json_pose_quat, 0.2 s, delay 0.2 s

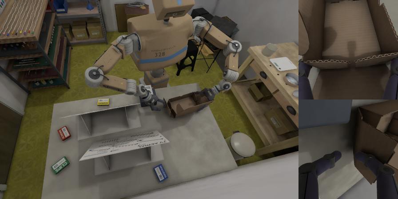R 384 -174 68, 39 56 -73, 10 77 64, 24, tips 0 -21 146, 0 20 147. L 433 104 29, -10 -74 -67, -99 16 -3, 126, tips 0 83 142, 0 -68 148. Base. Camera 757 -509 973, -44 27 -85, 44 90 6
{"right": {"position": [0.384, -0.174, 0.068], "rotation": [0.173, 0.115, 0.924, 0.322], "gripper": 0.024, "thumb": [0.000, -0.021, 0.146], "index": [0.000, 0.020, 0.147]}, "left": {"position": [0.433, 0.104, 0.029], "rotation": [0.301, 0.587, -0.700, 0.273], "gripper": 0.126, "thumb": [0.000, 0.083, 0.142], "index": [0.000, -0.068, 0.148]}, "base": [0.000, 0.000, 0.000]}

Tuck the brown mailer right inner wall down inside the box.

{"right": {"position": [0.389, -0.131, 0.082], "rotation": [0.173, 0.127, 0.889, 0.404], "gripper": 0.023, "thumb": [0.000, -0.020, 0.146]}, "left": {"rotation": [0.300, 0.586, -0.701, 0.275], "gripper": 0.121, "thumb": [0.000, 0.075, 0.146], "index": [0.000, -0.058, 0.151]}}
